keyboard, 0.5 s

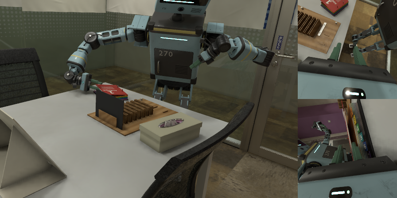R -279 515 1598, 96 14 -23, -16 98 -7, 28. L 281 314 1469, -59 71 38, 54 1 84, 39. Base. Camera 576, 2 34 94, 100 -7 0

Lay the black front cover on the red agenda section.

R> a36 r27 s2 k2 j2 z6
